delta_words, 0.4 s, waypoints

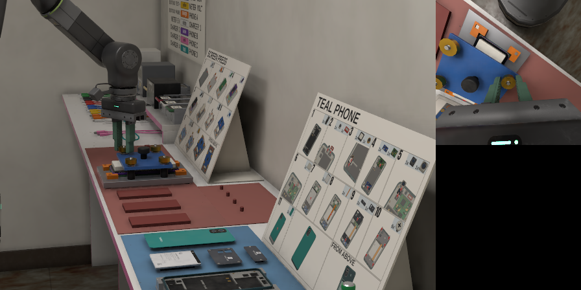R -229 429 1774, 0 100 0, -81 0 59, 29. Base. Camera 498, 0 23 97, 100 -1 0

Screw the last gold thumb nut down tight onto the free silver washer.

R down 1 near 1 cw 3 open 11 B500500500
